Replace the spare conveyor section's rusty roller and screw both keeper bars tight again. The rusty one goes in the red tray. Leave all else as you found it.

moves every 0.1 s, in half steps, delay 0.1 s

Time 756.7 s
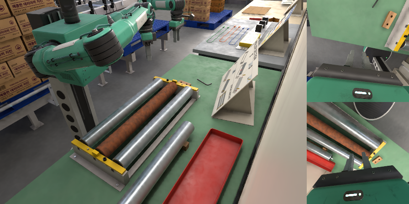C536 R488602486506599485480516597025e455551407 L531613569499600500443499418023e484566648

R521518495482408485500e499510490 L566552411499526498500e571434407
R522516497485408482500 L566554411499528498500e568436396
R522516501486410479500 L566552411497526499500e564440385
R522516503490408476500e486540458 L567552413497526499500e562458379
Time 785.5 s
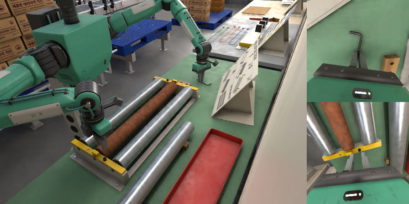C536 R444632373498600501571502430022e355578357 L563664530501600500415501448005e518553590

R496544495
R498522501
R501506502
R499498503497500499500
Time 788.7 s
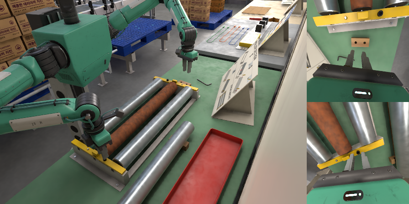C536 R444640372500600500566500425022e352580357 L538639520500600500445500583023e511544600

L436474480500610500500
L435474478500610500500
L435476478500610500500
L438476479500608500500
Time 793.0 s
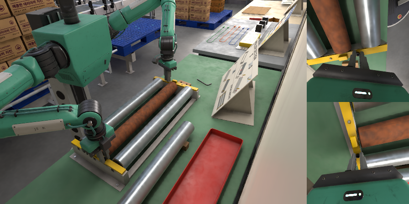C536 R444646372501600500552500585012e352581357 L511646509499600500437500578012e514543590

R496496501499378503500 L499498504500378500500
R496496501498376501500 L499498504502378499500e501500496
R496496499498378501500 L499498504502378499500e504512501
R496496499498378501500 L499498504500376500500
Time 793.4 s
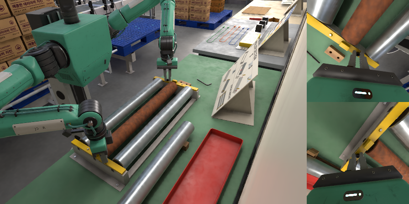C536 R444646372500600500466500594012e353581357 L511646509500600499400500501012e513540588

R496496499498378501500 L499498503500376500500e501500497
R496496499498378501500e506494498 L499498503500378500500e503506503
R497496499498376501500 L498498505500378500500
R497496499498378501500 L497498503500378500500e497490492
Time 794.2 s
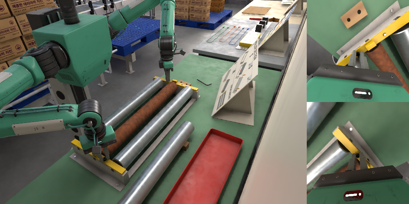C536 R444646372500600501415500447012e353581357 L511646509501600500521500402012e513540587

R499496498498386501500 L497498503500384500500e506514506
R500496500498428501500 L499498503500426500500
R500496500499472498500 L499498503500472500500
hold
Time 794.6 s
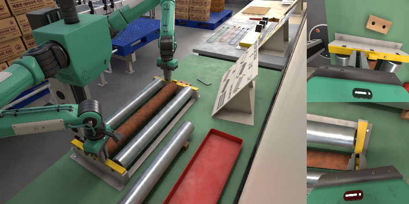C536 R443646372500600500474500403012e353581357 L511646510500600501582500443012e513541587

hold
R500496500498500501514 L499498503500500500514
R500496500498500501508 L499498503500500500508
hold
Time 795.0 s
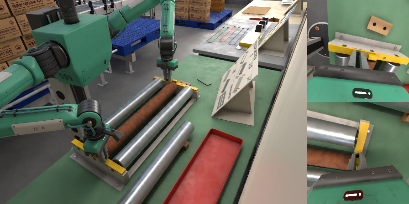C536 R443646372500600500477500403020e353581357 L511646510500600501584500445018e513540587

R499498503
R499498503500510500500 L499498503500508500500
R499498503500550500500 L499498503500550500500
R499498503499594498500 L498500501500596500500
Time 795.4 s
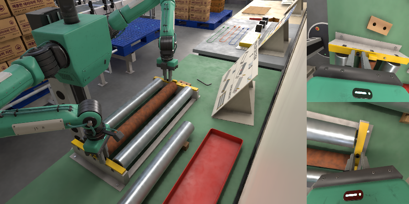C536 R443646372500600500474500403020e353581357 L511646510500600501583500444020e513540587

R499498503499618498500e504496499 L498500501500618500500e509526514
R499498503500622500500 L499498503500622500500
R499496503500624500500 L499498504500622500500
R499498503500622500500 L499498503500622500500e506518513
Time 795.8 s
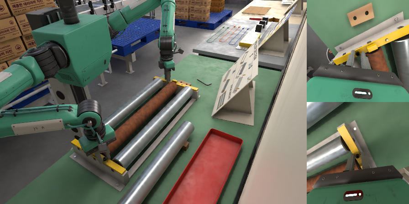C536 R444646371500600500414500448020e353581357 L511646509501600500520500402020e514544590

R498498501500624500500 L498498501500624500500
R499498503500622500500 L499500503500624500500
R499498503500624500500 L499500503500624500500e505520509
R499498503499622498500e503496501 L499498503500622500500
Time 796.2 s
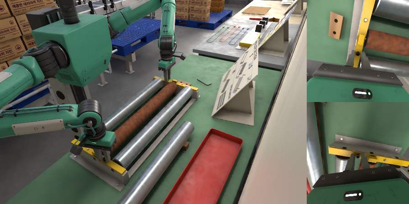C536 R443646371500600500406500534020e353581357 L511646509500600500436500423020e515547592

R499498503499622498500 L499500503500622500500
R499496503500624500500 L498498501500622500500
R499498503500624500500 L499500503500622500500e499494492
R501498502500622500500 L499498503500624500500
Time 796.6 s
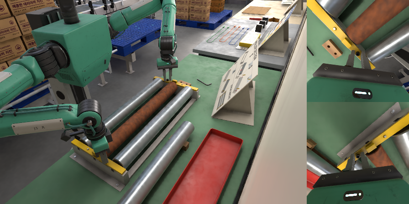C536 R443646372500600500468500595020e352581357 L511646510500600499400500501020e516550593

R499498503500622500500 L499498503500624500500
R499498503500624500500e503494501 L499498503500622500500
R499498503499624498500 L501498502499622498500
R499496503499624498500 L499500503499624498500e501498496
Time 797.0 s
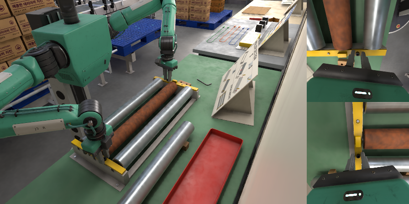C536 R443646372499600500553501585020e353581357 L511646509499600500438499579020e516550593

R497498503502622499500 L499500503500624500500e499490492
R498498501501622497500 L499498503500622500500
R500498500500622500500 L499498503500622500500
R499498503500622500500 L499498503500624500500e504516505
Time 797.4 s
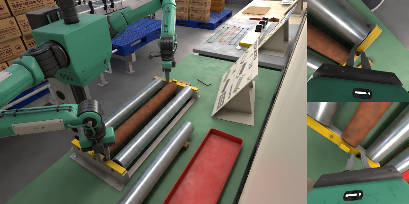C536 R443646371500600500599500511020e352581357 L511646510499600501523500597020e516549592

R499498504500624500500 L499498503500624500500
R499498503499616498480e503496501 L499500503500614500480
R499496503500572500500 L498498501500572500500
R499496503500528500500 L499498503500528500500
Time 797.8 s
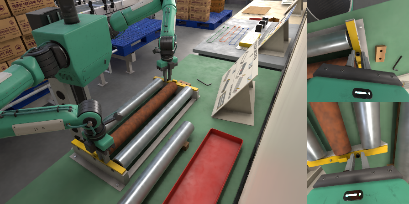C536 R443646372500600500573500431016e352581357 L511646510500600501589500545012e517552593

hold
R499496503500492500500 L499498503498492501500
R499496503500450500500 L499498503498450501500e499504503
R499496503500406500500 L499498503500406500500
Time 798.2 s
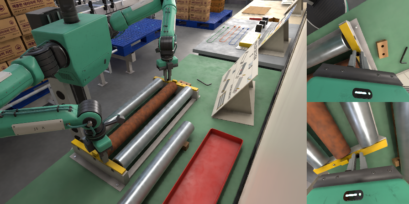C536 R443646372500600501565501424012e353581357 L511646510500600501593500536012e517552593

R499496503500382500500e504496499 L499498503500382500500e497492492
R499496503500378500500 L499498503500378500500
R499496503500378500500 L499498503500378500500e499490490
R499496503498376501500 L501498502500376500500
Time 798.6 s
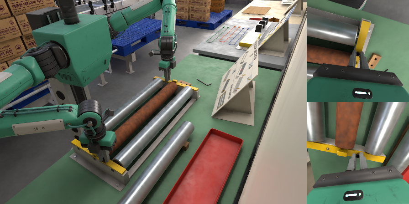C536 R444646371500600501600500490012e353581357 L510646510499600500543500590012e516550593

R497496503498378501500 L501498502500378500500
R497496503500378500500 L499498503500378500500e497486491
R496496501501376502500 L499498504500376500500
R496496501499376503500 L499498504500376500500e496488489
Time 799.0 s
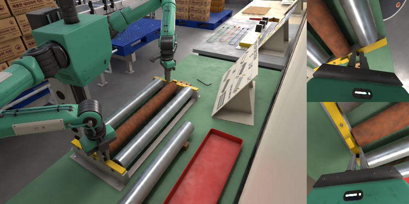C536 R444646372500600500570500571012e353581357 L510646509499600500456500590012e515546591

R496496501498378501500 L499498504502376499500
R496496501498378501500e503494501 L499498504502376499500
R496496499498376501500 L499498504502378499500
R496496499499378503500 L499498504500378500500e494480487
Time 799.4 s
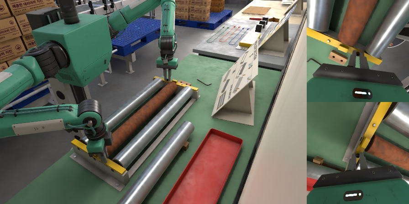C536 R444646372501600500488500599012e353581357 L511646509500600499402500521012e514542589

R496496499498378501500 L499498504500376500500e496488489
R496496499498378501500 L498498505500378500500e503506501
R496496499498376501500 L498498505500378500500e503508497
R497496499496376501500 L498498505501376502500
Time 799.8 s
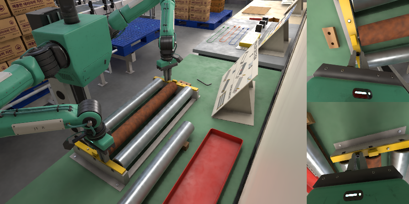C536 R444646372501600501415500553012e352581357 L511646509501600499421500438012e513540588

R497496499498378501500 L497498503501376502500e504506499
R497496499498378501500 L497498503500378500500e505510502
R497496499498378501500 L497498503500378500500
R497496499497376499500 L497498503500378500500e503506501
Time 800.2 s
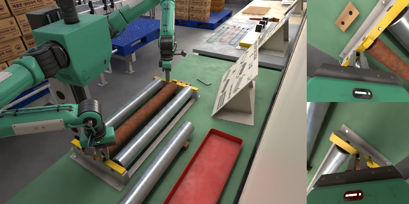C536 R444646372500600501405500467012e353581357 L511646509501600500499500400012e513540588

R499496498499376498500 L497498503498376501500e504512505
R499496498498386501500 L497498503498384501500
R499496498498426501500 L497498503500426500500
L499498503500472500500
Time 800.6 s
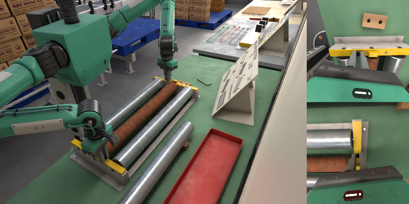C536 R443646372500600500464500407012e352581357 L511645510500600500576500435012e513539587

hold
L499498503500500500500
R500496500499500498515 L499498503500500500514
R500496500499500498508 L499498503500500500508
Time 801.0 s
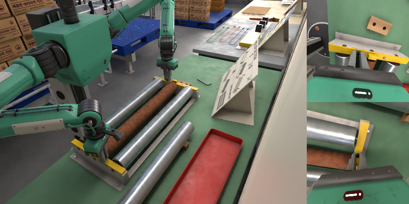C536 R443646372500600500477500403012e353581357 L511645510500600500584500445012e513539587

R500496500500502500500
R499498503
R499498503500510500500 L498500501500508500500
R499498503500550500500 L498500501500550500500e506516506
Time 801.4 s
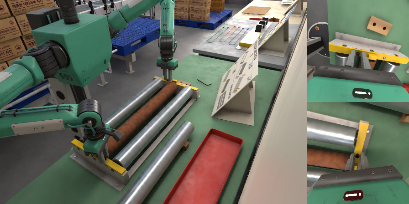C536 R444646371500600500476500403020e353581357 L511645510500600500583500445020e513539587

R499498503500594500500 L499498503500594500500
R499498503498618501500e504496501 L499500504500618500500
R499498503498622501500 L499498503500622500500
R499498503499624498500 L499500503500624500500e508524512
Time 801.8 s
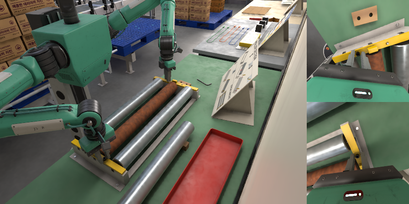C536 R443646371500600500421500439020e352581357 L511646510500600500531500405020e514542589

R499498503499624498500 L499498503500624500500
R499496503500624500500 L499500503500624500500e508524510
R499496503500622500500 L498498501500622500500
R499498503500622500500e506494498 L499500503500622500500e506520506
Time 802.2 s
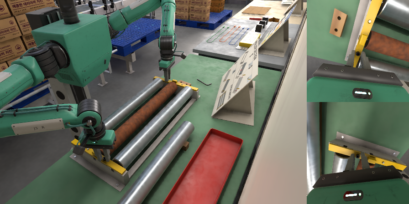C536 R443645371500600500403500524020e352581357 L511646510500600500445500416020e515546591

R499498503500622500500 L499498503500624500500
R501498502500624500500 L499498503500624500500e505520507
R499500503500622500500 L498498501500622500500
R499498503499624498500 L498500501500622500500
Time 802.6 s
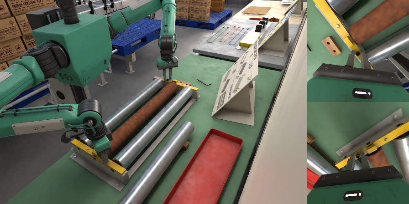C536 R443646372500600500458500591020e353581357 L511645509499600500400499491020e516550593

R499496503499622498500e502494499 L499498503499622498500e499490492
R498498501500622500500 L499498503499622498500
R498496501500622500500 L499498503500622500500
R499500503500624500500 L499500503500622500500
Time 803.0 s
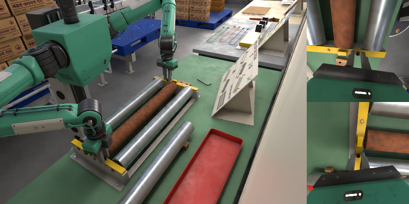C536 R443646371499600500544500590020e353581357 L510645509500600500430500571020e516549593

R501498504499624498500 L499498503500624500500
R499498503499622498500e502496499 L499498503500624500500e499496492
R499496503499622498500 L499500503500622500500
R499496503501622497500 L499498503500622500500
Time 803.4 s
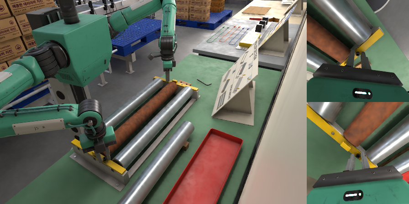C536 R444646371500600500597500522020e353581357 L511646509499600501512500599020e516550593

R497498503502622499500 L499498503500624500500
R498498501500622500500 L501498502500622500500
R499498503500616500480e506496498 L499500503500614500480e505514507
R499498503500574500500 L499500503498574501500
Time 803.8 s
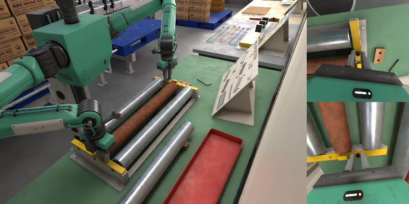C536 R443646371500600500579500439020e352581357 L511645509500600501584500554016e516550593

R499496503500528500500
hold
R501496502499492498500 L499500503500492500500
R501496502499450498500 L499500503500450500500
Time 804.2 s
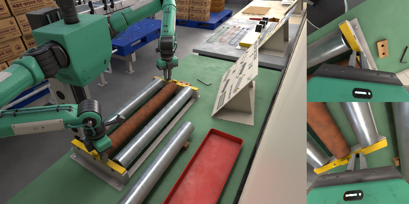C536 R443646372500600501563501423012e353581357 L511645509500600501594500534012e516552594

R501496502500404500500 L499500503500404500500e499490496
R499496503498382501500 L499500503500382500500
R499496503498378501500 L499500503500378500500e499490490
R499496503500378500500 L499500503500378500500
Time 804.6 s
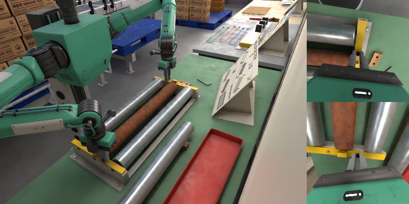C536 R444646371500600500598500479012e353581357 L511645509500600501552500585012e516550593

R499496503501378502500 L499500503500378500500e498488494
R497496503501378502500 L499500503500378500500
R497496503500376500500e503494501 L499500503500376500500
R497496503498376501500 L499500503500376500500e497486491
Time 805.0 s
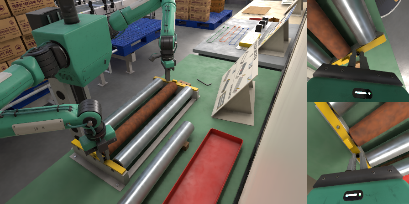C536 R444646371500600500578500563012e353581357 L511645509499600500467500594012e515547591

R496496501499378503500 L499500503500378500500
R496496501499378503500 L499500503500378500500
R496496501499376503500 L499500503500376500500e495482487
R496496499498376501500 L499500503500376500500
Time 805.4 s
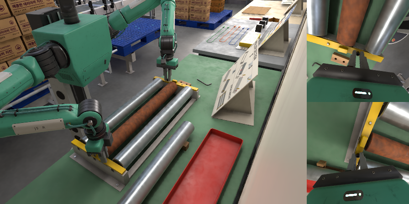C536 R444646372500600500500500600012e353581357 L511645509499600500406500533012e514542589

R496496499498378501500 L499500503500376500500e495484487
R496496499498378501500 L499500503500378500500e502506499
R496496499498376501500e504494499 L499500503500378500500e503508503
R495496498496378501500 L499500503500378500500
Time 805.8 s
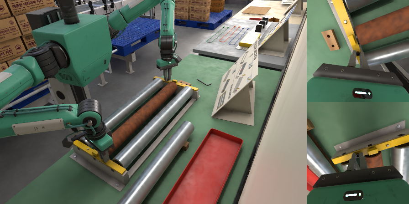C536 R444646372500600501422500562012e353581357 L511645509500600499415500447012e513540588

R497496497496378501500 L499500503500376500500e504504499
R497496497498378501500 L499500503500378500500e506512504
R497496497498376501500 L499500503500376500500
R497496497498378501500 L499500503500378500500e502502499
